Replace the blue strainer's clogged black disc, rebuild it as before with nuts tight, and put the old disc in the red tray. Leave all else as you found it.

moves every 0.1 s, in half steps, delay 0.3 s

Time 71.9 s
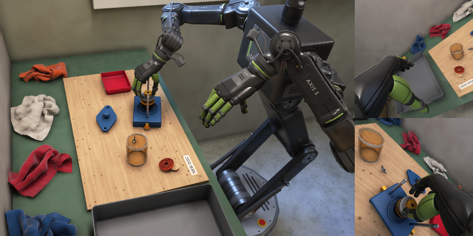C542 R488698505500600500412500452036t519518625i524570625m507570625r490540566l479539559e511659592 L544639412500600501594500534096t515512623i521394624m504394625r487393622l472396602e618634384

R533496461
R538498443t501500500i500494499
R522498453i500491499
R489498472i500496500
R459498502i500500501m500496498
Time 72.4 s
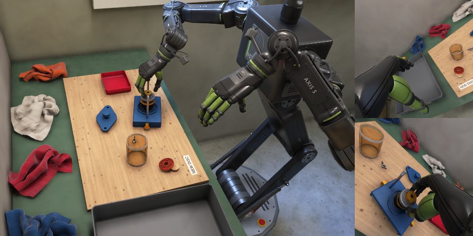C542 R493698505500600499412499453035t514524625i524572625m506576627r490540566l479539559e512659593 L543639413500600500594499534096t515512623i521394624m504394625r487393622l472396602e617634384

R456498533i500502500m500499499
R478500554
R506500560
R526498535t496505499e512492532
R532496493t499501500e495496492
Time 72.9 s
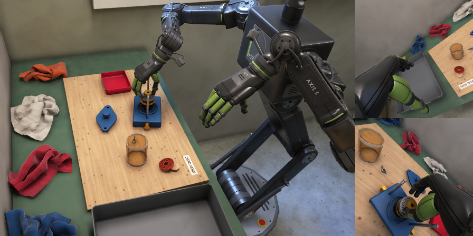C542 R488698505500600500412500452036t520518625i524570625m506570625r490540566l479539559e511659592 L544639412500600501594500534096t515512623i521394624m504394625r487393622l472396602e618634384

R533498461
R537498445i500494499
R522498453i500491499m500499500
R487500472i500496500
R461498503i500500501m500495499
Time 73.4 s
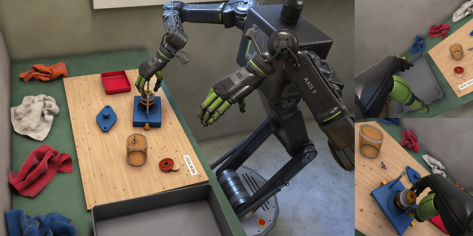C542 R493698505499600499412499453036t515523624i524573625m506576626r490540566l479539559e512659593 L543639413500600500594499534096t515512623i521394624m504394625r487393622l472396602e617634384

R458498534i500501500m500499500
R479498552i500501500
R504500559
R526500535t497505499
R532498493t499501500
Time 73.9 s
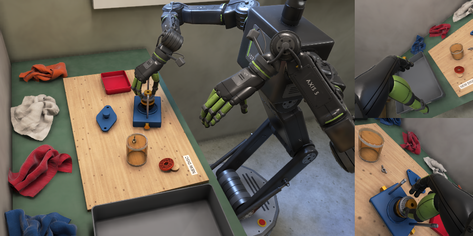C542 R487698507500600500412500453035t517519625i524570625m506570625r490540566l479539559e512659595 L544639412500600501594500534096t515512623i521394624m504394625r487393622l472396602e617634384

R533498461e482500455
R538498443t501500500i500494499
R522498453i500491499
R488498474
R459498502i501500500m501495499
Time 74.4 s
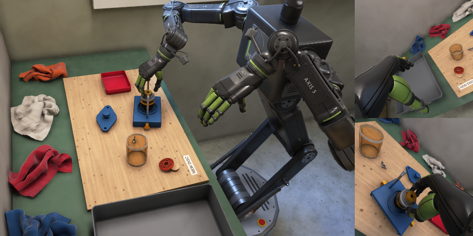C542 R492698506499600500412499453036t514523625i524575626m505574626r490540566l479539559e513659596 L543639413500600500594499534096t515512623i521394624m504394625r487393622l472396602e617634384

R458498534i500502500m500499500
R478498554
R504498559t494503499m500501500
R526500535t496505499
R535498491t499501500
